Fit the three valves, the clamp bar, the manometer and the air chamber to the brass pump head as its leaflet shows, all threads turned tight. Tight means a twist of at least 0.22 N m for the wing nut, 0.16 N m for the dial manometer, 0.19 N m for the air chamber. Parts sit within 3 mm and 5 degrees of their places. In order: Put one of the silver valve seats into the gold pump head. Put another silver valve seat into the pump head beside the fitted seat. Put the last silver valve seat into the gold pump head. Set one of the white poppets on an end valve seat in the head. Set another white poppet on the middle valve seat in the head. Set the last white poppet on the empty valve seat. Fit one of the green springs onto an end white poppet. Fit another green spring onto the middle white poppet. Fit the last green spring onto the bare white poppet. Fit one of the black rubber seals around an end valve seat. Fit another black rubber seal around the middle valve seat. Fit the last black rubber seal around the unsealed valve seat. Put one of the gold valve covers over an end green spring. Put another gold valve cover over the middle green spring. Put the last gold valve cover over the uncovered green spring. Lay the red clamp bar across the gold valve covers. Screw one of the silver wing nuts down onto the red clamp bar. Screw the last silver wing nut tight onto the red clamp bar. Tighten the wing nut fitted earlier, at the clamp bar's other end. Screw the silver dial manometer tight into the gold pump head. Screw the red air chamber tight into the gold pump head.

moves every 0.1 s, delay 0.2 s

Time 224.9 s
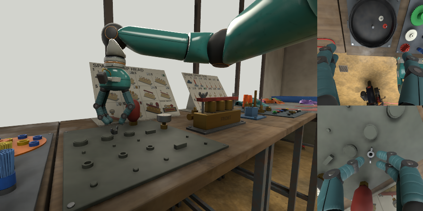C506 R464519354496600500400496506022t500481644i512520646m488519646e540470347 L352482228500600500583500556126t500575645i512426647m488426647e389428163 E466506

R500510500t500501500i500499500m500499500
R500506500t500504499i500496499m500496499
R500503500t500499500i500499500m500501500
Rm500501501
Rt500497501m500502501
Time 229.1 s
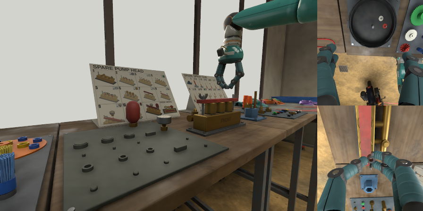C505 R575496392496600503439496579008t500487645i512512647m488511647e603454322 L361488223500600500582500557126t500575645i512426647m488426647e398433158 E466506

R513507505500502500500t500504498
R505507502m500497498
hold
R500501500i500496498
hold
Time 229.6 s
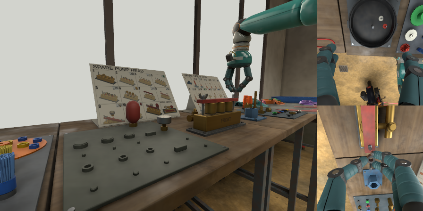C505 R584499396496600503443495582008t500487645i512512647m488511647e603455322 L361488223500600500582500557126t500575645i512426647m488426647e398433158 E466506

hold
R499500499
R497500498
R496500498
R495500497
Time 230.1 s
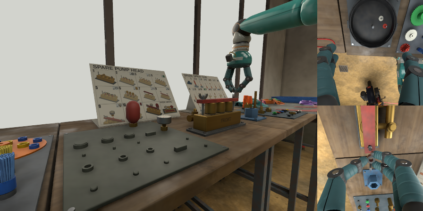C505 R584500395497600503443495582008t500487645i512512647m488511646e603455322 L361488223500600500582500557126t500575645i512426647m488426647e398433158 E466506

R496500497
R496500498
R496500498
R496501498
hold
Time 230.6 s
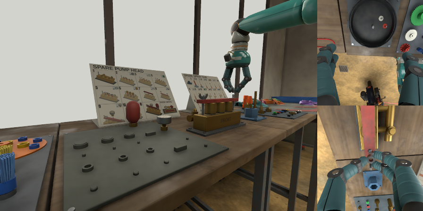C505 R582500394497600503443495582008t500487645i512512647m488511646e604454321 L361488223500600500582500557126t500575645i512426647m488426647e398433158 E466506

R498500499
R499501499
R499503499
R500505500
R500505500
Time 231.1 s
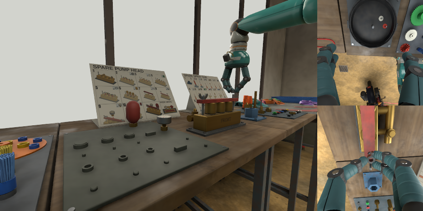C505 R581500393497600503443495582008t500487645i512512647m488511646e604454321 L361488223500600500582500557126t500575645i512426647m488426647e398433158 E466506

R500505500
R500504500
R500504500
R500505500
R500504500m500498500
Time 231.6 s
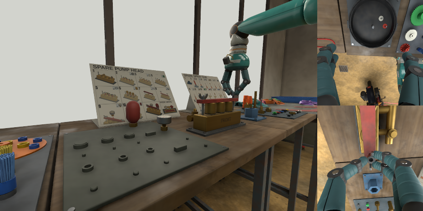C505 R581503393497600503443495582008t500487645i512512647m488511646e604454321 L361488223500600500582500557126t500575645i512426647m488426647e398433158 E466506

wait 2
Rt500504499i500497499
Rt500501500i500499500m500499500
Rt500499500i500501500m500501500
Rt500498500i500502500m500503500
Rt500497500i500504500m500504500
Rt500496500i500505500m500505500
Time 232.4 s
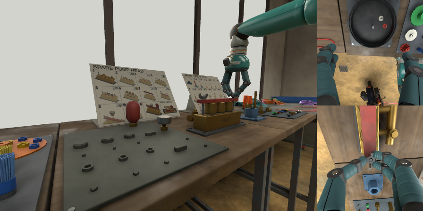C505 R581504393497600503443495582010t500485645i512513647m488511647e605454320 L361488223500600500582500557126t500575645i512426647m488426647e398433158 E466506

Rt500489500i500511500m500512500
Rt500491500i500510500
hold
hold
Rm500502500
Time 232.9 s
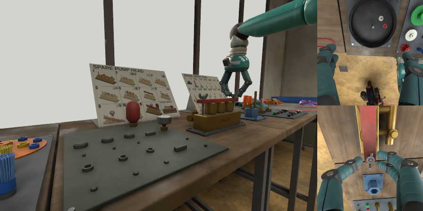C505 R581504393497600503443495582031t500475645i512523647m488522647e605454320 L361488223500600500582500557126t500575645i512426647m488426647e398433158 E466506

hold
R498500501
R488498502499499498500
R478497505497499497500
R477498511498498498500
R484499517499496499500
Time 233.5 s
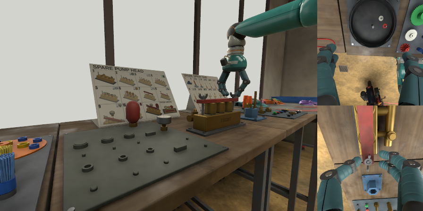C505 R577503394498600502442497581034t500474645i512525647m488525647e604455322 L361488223500600500582500557126t500575645i512426647m488426647e398433158 E466506

R495500520500495500500
R504501520500494500500
R516501514501493500500t500504499
R522501505501492500500
R522501493501491500500
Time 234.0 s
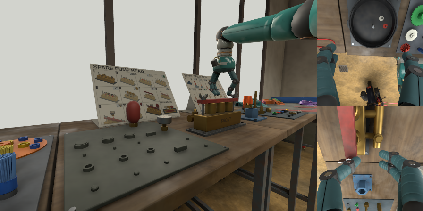C505 R573503402499600500436499576036t500473646i512525647m488525647e593462332 L361488223500600500582500557126t500575645i512426647m488426647e398433158 E466506

R515501483500490500500
R504500477500489499500t500497501
R493500476500488499500t500495502
R483501483500488500500
R477501492499488501500t500496501
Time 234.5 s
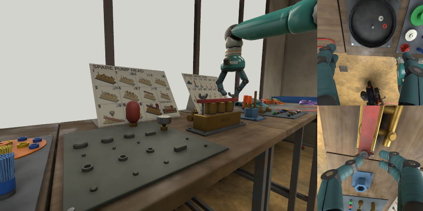C505 R579503396500600501423499564032t500477645i512525647m488525647e600458326 L361488223500600500582500557126t500575645i512426647m488426647e398433158 E466506

R478500504499487501500
R483500514500486500500
R494500519500486500500t500504499
R506501520501486500500t500505499
R518502513500485500500t500504499
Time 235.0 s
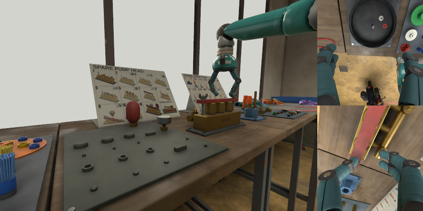C505 R569503396499600500410499543040t500468647i512525647m488525647e599459327 L360488223500600500582500557126t500575645i512426647m488426647e398433158 E466506

R522502502500485500500
R521501489501485500500
R516500480501484500500
R505500476500484499500t500496501
R493500476499485500500
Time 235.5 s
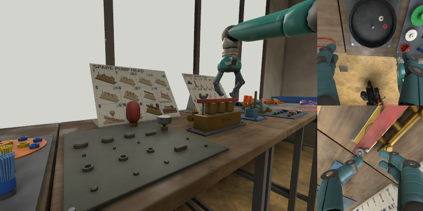C505 R578504397499600501402499518031t500477645i512525647m488525647e599460327 L361488223500600500582500557126t500575645i512426647m488426647e398433158 E466506

R484500482499485500500t500497501
R479500492500485500500
R480501505500486500500t500502500
R486501514500486500500t500504499
R496501521501485501500t500505499
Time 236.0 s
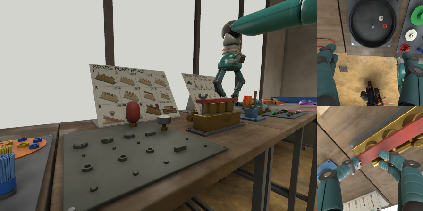C505 R573504389500600501400500492039t500469646i512525647m488525647e604454321 L361488223500600500582500557126t500575645i512426647m488426647e398433158 E466506

R508502521500485501500
R518501512500486500500
R524500501500487500500
R522500489500488500500t500497501
R516501481500489500500t500496501
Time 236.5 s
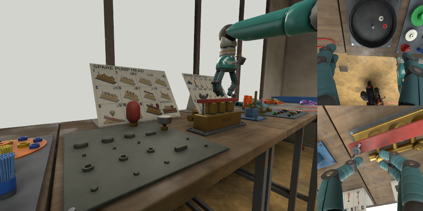C505 R574504396499600500407499464031t500477645i512525647m488525647e599459327 L361488223500600500582500557126t500575645i512426647m488426647e398433158 E466506

R505501477500490499500t500495501
R493500477500490500500
R484500485500491500500
R480500495500492500500
R481500507499493500500t500504500
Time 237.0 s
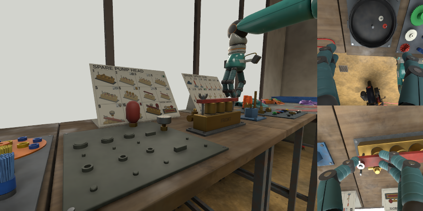C505 R577504386499600501416500446039t500470646i512525647m488525647e606451318 L361488223500600500582500557126t500575645i512426647m488426647e398433158 E466506

R484500518500493501500t500505499
R493501526501493502500t500503500
R506503523501495501500t500501500
R518501513500497500500
R522500503500498500500t500497501
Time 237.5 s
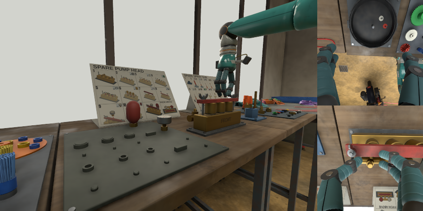C505 R571504392499600500423500437032t500477645i512525647m488525647e602457323 L360488223500600500582500557126t500575645i512426647m488426647e398433158 E466506

R516500499t500496501
Rt500495501
Rt500496500
hold
R501500500500504500500t500500499i500499500m500499500
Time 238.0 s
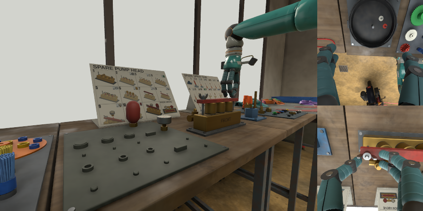C505 R578504394499600501424500435034t500475646i512525647m488525647e602457323 L361488223500600500582500557126t500575645i512426647m488426647e398433158 E466506

R501500502500522500500t500505499i500496499m500496499
R502500504500542500500t500510498i500493498m500493498
R503499503500552500500t500516495i500488496m500488496
R504499502500554500500t500517494i500488496m500488496e498497501
R504499501500555500500t500515494i500488496m500489497
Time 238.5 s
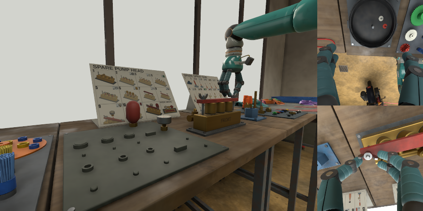C505 R579504395499600501404499471026t500478645i512521646m488521646e602458324 L361488223500600500582500557126t500575645i512426647m488426647e398433158 E466506

R504498500500555501500t500510497i500492498
R505500499500555501500t500501501i500498500m500500501
R504499498500554500500t500497503i500501502m500504503
R503499498500555500500t500495503i500502502m500506503
R502500498500554500500t500496503i500500502m500503502
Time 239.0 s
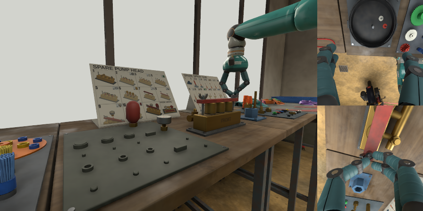C505 R581504395499600500424499565004t500491641i512513644m488510643e602457324 L361488223500600500582500557126t500575645i512426647m488426647e398433158 E466506

R502501497500555500500i500500501
R501501496500555500500
R500501496500554500500m500499500
R499501497500554500500
R498501497500555501500
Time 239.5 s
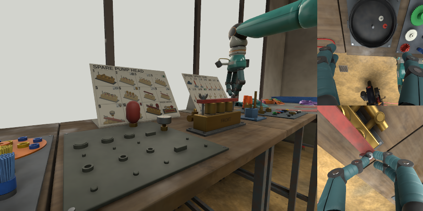C505 R582503394499600501505499600007t500490643i512513645m488514645e603456322 L361488223500600500582500557126t500575645i512426647m488426647e398433158 E466506

R498501497500554501500t500496502m500500501
R497501498500554500500i500501501m500501501
R496501499500553500500t500495502
R497502499500540500500
R497502500500525501500
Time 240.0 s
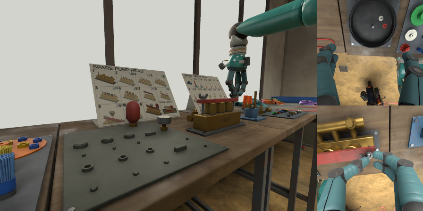C505 R581503392500600501591500542007t500490643i512513646m488514646e604455321 L361488223500600500582500557126t500575645i512426647m488426647e398433158 E466506

R498502501500516500500
R498501501500511500500
R498502501500506500500
hold
hold
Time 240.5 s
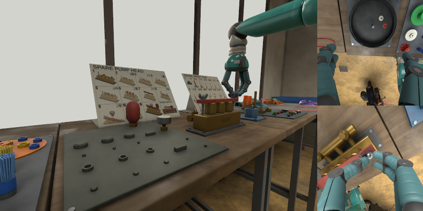C505 R581504392500600501600500505007t500490643i512513646m488514646e604455321 L361488223500600500582500557126t500575645i512426647m488426647e398433158 E466506

R498502501500515500500
R497502501500529501500
R496502502500535501500
R497502502500535500500
R497502503500535500500
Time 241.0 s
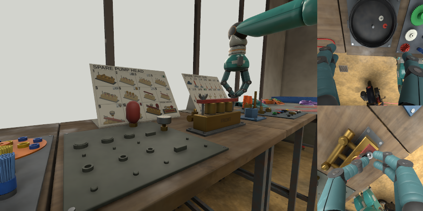C505 R580504392499600501597501478007t500490643i512513646m488514646e604454321 L361488223500600500582500557126t500575645i512426647m488426647e398433158 E466506

R497502503500533500500
R498502503500522501500
hold
R499501502500503500500
hold
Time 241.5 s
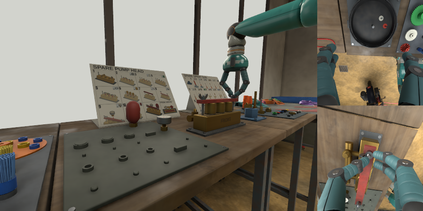C505 R580504392499600501575501434007t500490643i512513646m488514646e604455322 L361488223500600500582500557126t500575645i512426647m488426647e398433158 E466506

hold
R500502502500489501500
R500500502500479501500t500493502i500502500m500502500
R500493501500484500500t500491503i500505501m500504501
R499486500500491500500t500490502i500506500m500506500
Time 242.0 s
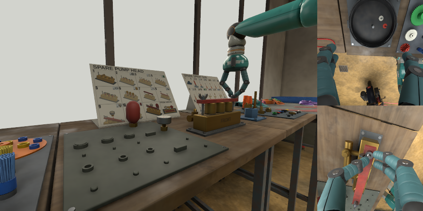C505 R580504392499600501582501442007t500490643i512514646m488514646e604455322 L361488223500600500582500557126t500575645i512426647m488426647e398433158 E466506

R496481498500482500500
R493481495500467500500t500499500i500501500m500501500
R489485493500459500500t500502500i500499500m500498500
R487490492500457500500i500498500m500498500
R486494491500457499500
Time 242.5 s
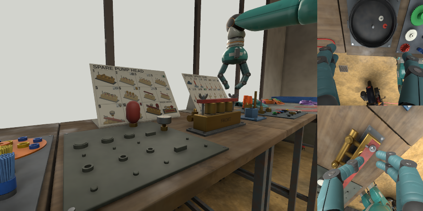C505 R577496391499600501598501481023t500480645i512519646m488519646e603455322 L361488223500600500582500557126t500575645i512426647m488426647e398433158 E466506

R486496491500457500500
R487497492500456500500
R487498492500457500500
R487498492500457500500
R488499492500456500500
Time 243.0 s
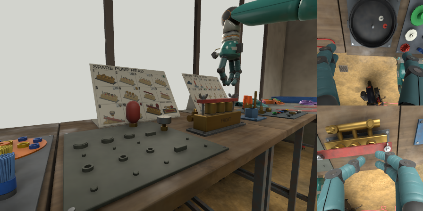C505 R570493386499600501582500558019t500482645i512517646m488518646e603454322 L361488223500600500582500557126t500575645i512426647m488426647e398433158 E466506

R488499493500456500500
R488499493500456500500
R488500493499457500500
R489500492499457500500
R488500492500457500500
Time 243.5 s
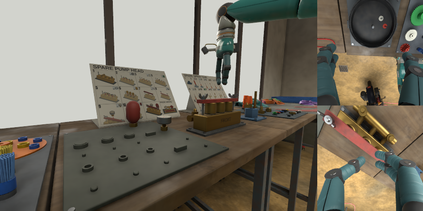C505 R564492382499600501514499599019t500482645i512517646m488518646e604454321 L361488223500600500582500557126t500575645i512426647m488426647e398433158 E466506

R488500493500457500500
R488500493500456500500
R488500493500456500500e498498500
R488500493500456500500
R488499493500457500500
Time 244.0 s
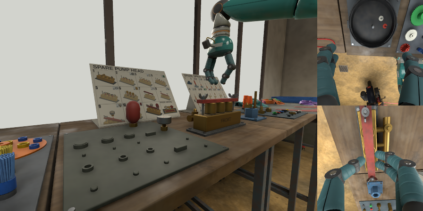C505 R557492378499600500438499579019t500482645i512517646m488518646e603454322 L361488223500600500582500557126t500575645i512426647m488426647e398433158 E466506

R488501492500457500500
R487501492500456500500
R487501492500456500500
R486501491500457500500
R485501491500457500500
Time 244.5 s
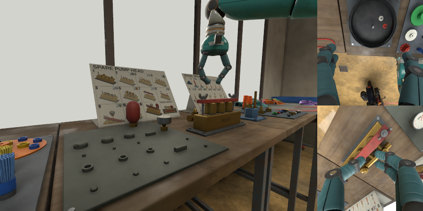C505 R551492374499600500400499510019t500482645i512517646m488518646e602454323 L361488223500600500582500557126t500575645i512426647m488426647e398433158 E466506

R484502490500457500500
R483503489500457500500
R483504489500460500500e495503505
R487506492500475500500e497502503
R492507495499491500500e498501502
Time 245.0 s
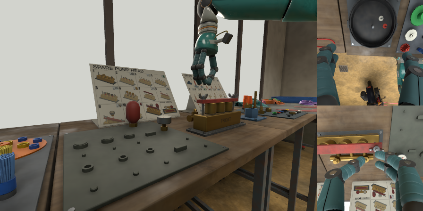C505 R542493368499600500423500436019t500482645i512517646m488518646e600456325 L361488223500600500582500557126t500575645i512426647m488426647e398433158 E466506

R496506498e498498501
R499502500500500500500e500499500
R500500500
hold
R500500500
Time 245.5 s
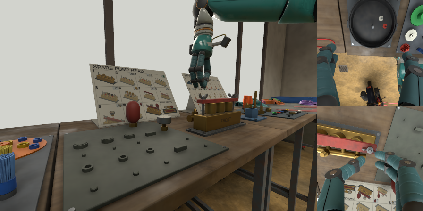C505 R539496366499600500434499425019t500482645i512517646m488518646e599456326 L361488223500600500582500557126t500575645i512426647m488426647e398433158 E466506

R500501500
R500505500500501500500
R500511500
R500514500
R500515500
R500513500
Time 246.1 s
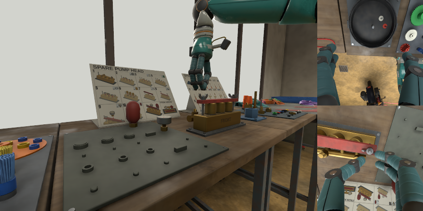C505 R539497366499600500433500425019t500482645i512517646m488518646e600457326 L361488223500600500582500557126t500575645i512426647m488426647e398433158 E466506

R500509501
hold
R500501500
hold
hold
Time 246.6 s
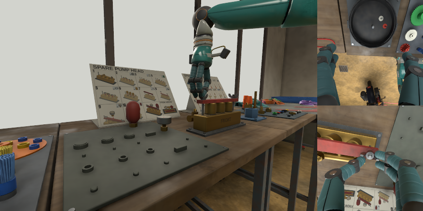C505 R539504367499600500433500426019t500482645i512517646m488518646e600457325 L361488223500600500582500557126t500575645i512426647m488426647e398433158 E466506

R501500500500512500500
R501500501500523500500
R501500501500527500500
R501500501500526500500
R501500501500527500500
R501500501500526500500
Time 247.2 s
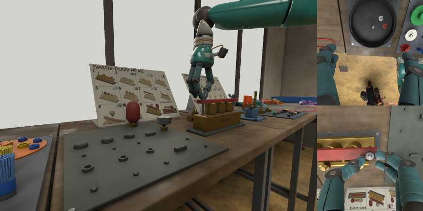C505 R539504367499600500416499446019t500482646i512517646m488518646e601457325 L361488223500600500582500557126t500575645i512426647m488426647e398433158 E466506

R501500501500520500500
R501500501500514500500i500500501
R501500501500511500500
R500500501500510500500
R500500501500510500500
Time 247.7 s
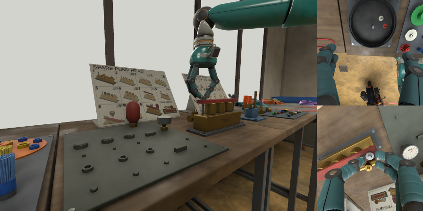C505 R540504367500600500402499481019t500482646i512518646m488518646e601457325 L361488223500600500582500557126t500575645i512426647m488426647e398433158 E466506

R501500501500510500500
R501500501500510500500
R501500500500510500500
R501500500500510500500i500500499
R500500500500510500500
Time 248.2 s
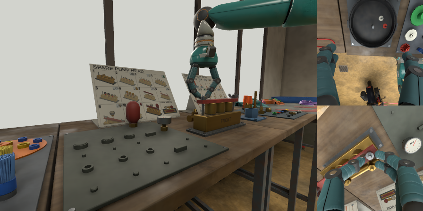C505 R540504367499600499400499497019t500481646i512517647m488518646e601457325 L361488223500600500582500557126t500575645i512426647m488426647e398433158 E466506

R500500500500510500500
R501500500500510500500
R501500500500511500500
R500500500500511500500i500499500
R500500500500510500500
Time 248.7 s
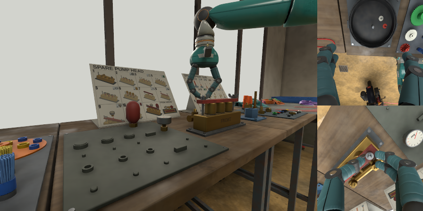C505 R540504367499600499401499513019t500481646i512518646m488518646e601457324 L361488223500600500582500557126t500575645i512426647m488426647e398433158 E466506

R500500500500510500500
R501500500500511500500
R501500500500511500500t500501499
R500500500500499500500
hold
